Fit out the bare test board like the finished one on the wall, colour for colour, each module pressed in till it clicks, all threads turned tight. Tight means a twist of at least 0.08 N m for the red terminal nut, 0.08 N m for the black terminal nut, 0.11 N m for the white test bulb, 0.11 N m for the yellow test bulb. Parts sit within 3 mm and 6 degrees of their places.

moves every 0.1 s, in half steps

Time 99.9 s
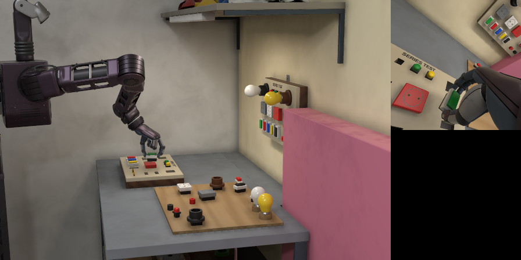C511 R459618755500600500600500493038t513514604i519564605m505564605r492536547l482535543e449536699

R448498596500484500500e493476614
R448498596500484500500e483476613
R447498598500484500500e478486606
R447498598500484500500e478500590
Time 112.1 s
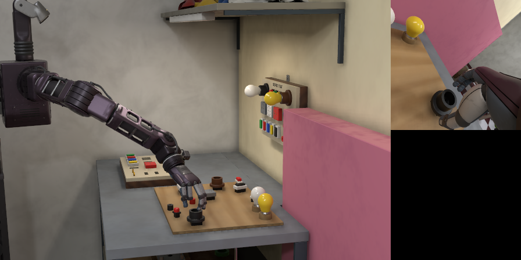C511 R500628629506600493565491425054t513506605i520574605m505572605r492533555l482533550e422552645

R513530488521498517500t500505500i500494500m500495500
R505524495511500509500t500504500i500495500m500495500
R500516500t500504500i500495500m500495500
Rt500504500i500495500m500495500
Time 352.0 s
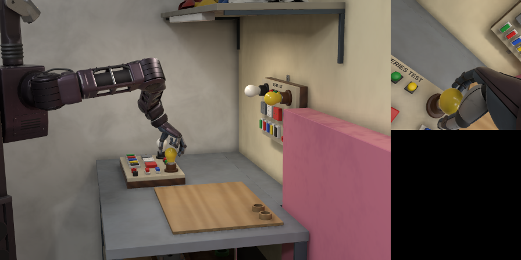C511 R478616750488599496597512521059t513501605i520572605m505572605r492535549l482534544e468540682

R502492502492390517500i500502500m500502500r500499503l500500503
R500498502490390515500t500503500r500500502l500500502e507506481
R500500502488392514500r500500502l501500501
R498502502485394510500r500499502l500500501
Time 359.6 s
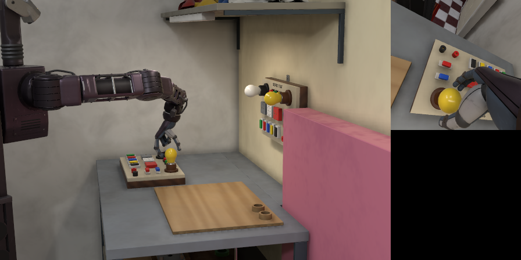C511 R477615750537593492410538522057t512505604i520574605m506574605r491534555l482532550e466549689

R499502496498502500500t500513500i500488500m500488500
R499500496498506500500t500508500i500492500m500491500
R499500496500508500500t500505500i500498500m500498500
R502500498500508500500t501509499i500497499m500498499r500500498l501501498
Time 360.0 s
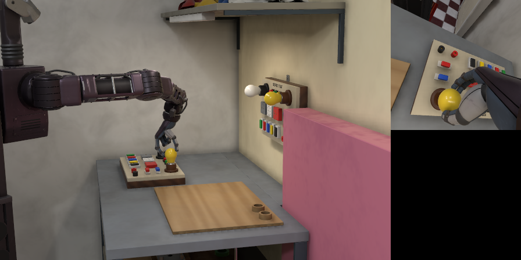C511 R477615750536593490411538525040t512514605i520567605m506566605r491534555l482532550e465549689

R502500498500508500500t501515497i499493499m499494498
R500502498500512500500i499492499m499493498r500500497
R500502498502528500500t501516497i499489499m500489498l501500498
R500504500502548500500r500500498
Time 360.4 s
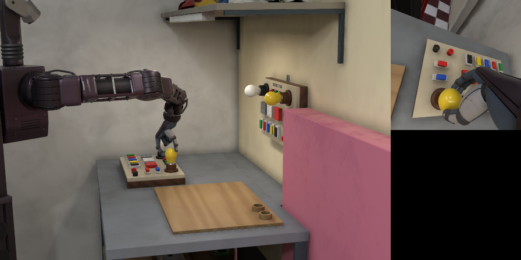C511 R477615750534593484416538538037t512516604i520565605m505565605r491534552l482533547e466549688

R502506502500576500500r500500498l500500498
R506508501500598500500t502518496m499492498r500500498l500500498
R508508501500610500500
R508508499500614500500r500500498l500501498e500468498
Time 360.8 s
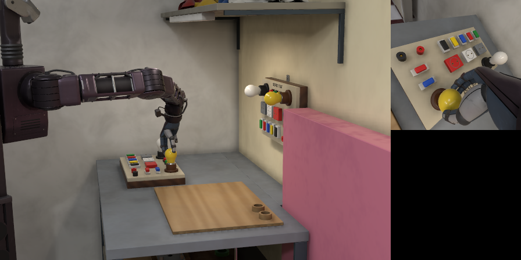C511 R477615751516593466460538583037t512515604i520564605m505564605r492533550l482533545e468547685

R508508499500612500500e494458503
R508508497500612500500e495468505
R507508495500612500500r500501499l500501499e498488500
R509508493500612500500e498494500
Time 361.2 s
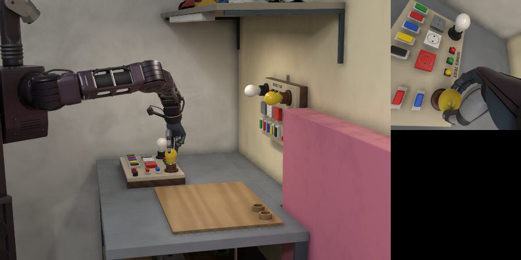C511 R478616751487593464531538587037t511515604i520564605m505564605r492534549l482535543e468541683

R507508491500614498500e495494509
R505508489500614498500e494496513
R505508489500612498500t503518496r500501499e490496517
R502508488500612500500
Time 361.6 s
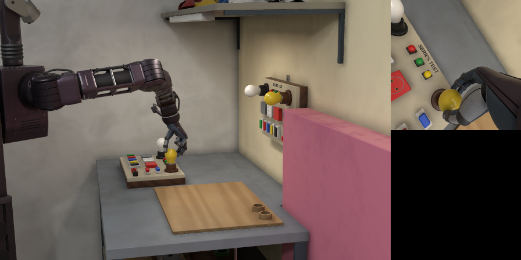C511 R478616750466593485585537538037t512515604i520564605m505564605r492535548l482535543e468540683

R500508488500614500500
R498508488500614500500
R496508488498612500500e479498539
R494508489498612500500e474492546
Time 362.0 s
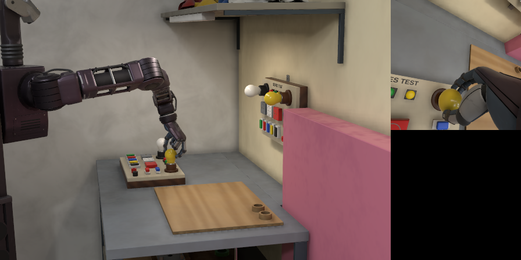C511 R479616749465593515586537465037t512515604i520564605m505564605r492535547l482535543e466540686

R495508491498612500500e474498546
R493508493498606500500e477508539
R495508495498570500500
hold
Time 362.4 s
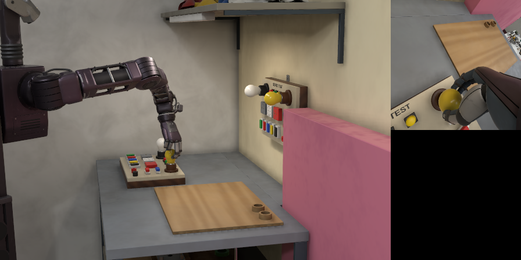C511 R478616749480593531551537422037t512515604i520564605m505564605r492535547l482535543e463539691

R497508496500504502500
hold
hold
R498506498498494500500t502514498i499493499m501495499r500501499
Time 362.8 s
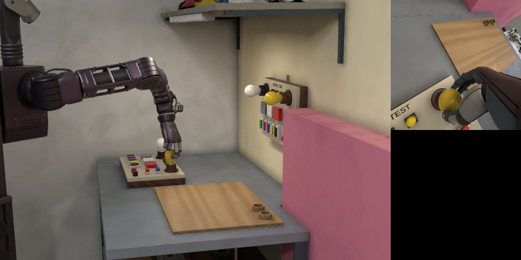C511 R478616749480593532551537422037t512515604i520564605m505564604r492535547l482535543e464539691

R500506498498488500500t501505500i500498500m500498500r500501500
R500506500500470500500t500499500i500501500m500501500r500499500
R500504502500450502500t499497500i500503500m500503500r500499500
R502500502500422502500t499495500i500505500m500505500
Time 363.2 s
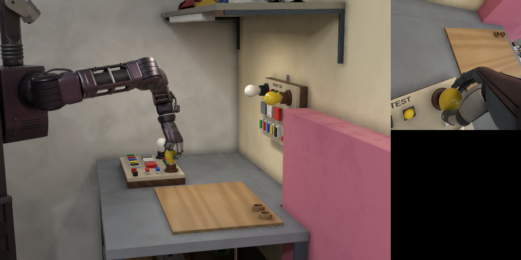C511 R478616749472593525569537438042t512512604i520567605m505567605r492535547l482535543e464540690

R504496501500398500500t500491500i500509500m500510500r500500503l501498502e503488494
R503494504500388500500t500493500i500507500r500499503l500499502
R501498504500388500500i500504500m500504501r500499506l500499505
R499502504500388500500l500499504
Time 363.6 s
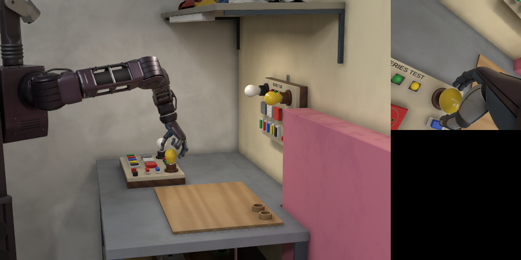C511 R478616750463593497593537505057t512505604i520574606m505575605r492534552l482533547e466538686

R500502502500386500500l500500502e506508487
R498500502500386500500r500500502l500500501
R496500503500386500500l500500501
R494502503500386502500e501518504
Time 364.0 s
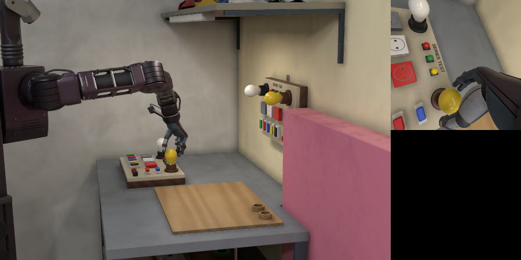C511 R478615750476593471560538571057t512504604i520574606m505574606r492534555l482533549e469542681

R494502501500386502500r500500501l501500502
R494502499500386500500
R494502497500386500500
R493502495500386500500
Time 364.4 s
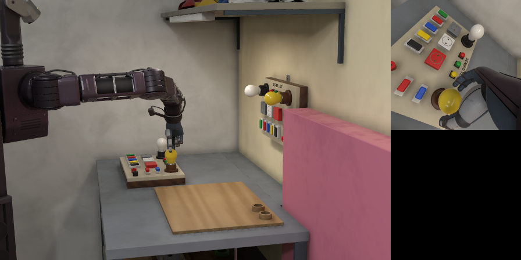C511 R478615750504592462490538592057t512504604i520574606m505574606r492534556l482533550e469547681

R493502493500386500500e488518530
R493502493500384500500
R495500493500384500500
R495502491500384500500e481510539
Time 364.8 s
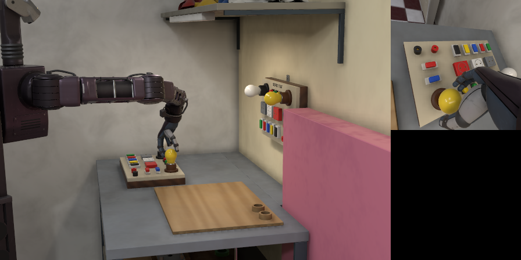C511 R477615750530593477426538555057t512504604i520574606m505574606r492534556l482533550e468551685

R497502490500394500500e478484545
R499500492500432500500e482484535
R499500496500472500500e487492524
hold
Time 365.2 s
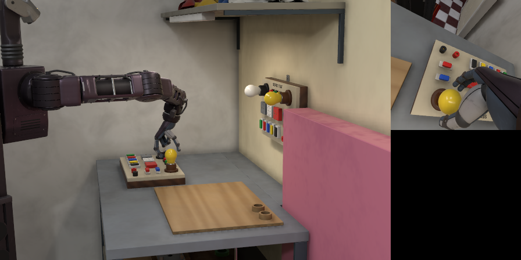C511 R477616750536593491410538521057t512504604i520574606m505574606r492534556l482533550e466550689

hold
R502500498502504500500t500506500i500495500m501494500
R502500500502508500500t500512500i500489500m501488500
R502500500502510500500t500512500i500489500m500488500
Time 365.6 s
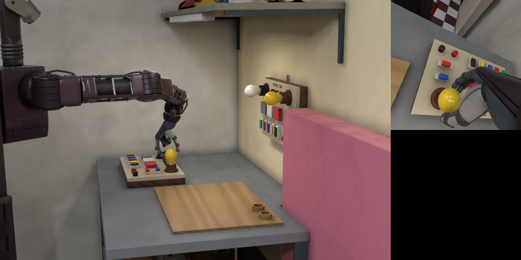C511 R477615750536593490411537525042t512512604i520567606m506567606r492534556l482533550e466550689

R502502498500510500500t501503500i500499500m500498499
R501500496500510500500t501505499i500499499m500498498r500500499l500500499
R502502498500512500500t501512498i499495499m500495498r500500497l500500498
R502502498500526500500t501515497i499493499m500492498
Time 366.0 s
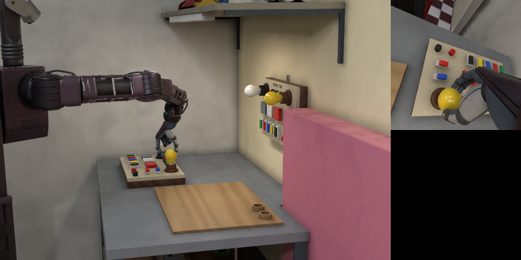C511 R477616750535593487413538532038t513516604i520567605m506566605r492534554l482533549e466550688

R502504500500548500500l500500498
R504506501502578500500t501516497i499490499m499489498r500500498l500500498e503486495
R504508501502602500500r500500498
R506508501500614500500t501517497r500500498l501500498e501474496
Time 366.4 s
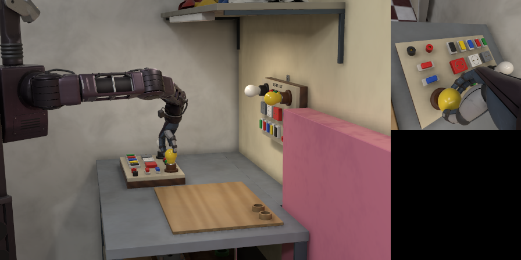C511 R477616750522593470446538575036t512515604i520565605m505564605r492534551l482533547e467548685

R508508501500616500500m500491498r500500498e498468498
R508508499500616500500
R509508495502616502500t502519496i499493499r500500498l500500498e498474502
R509508495502616502500e498486502
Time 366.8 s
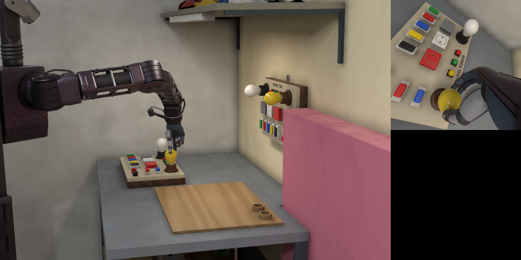C511 R478616751493593464518537591036t512515604i520564605m505564605r492533549l483533545e468541683

R507508493500616500500e498498502
R507508491500618500500e495498511
R505508491500616500500t503519496r499501499l500501499e494502513
R503508490500616500500
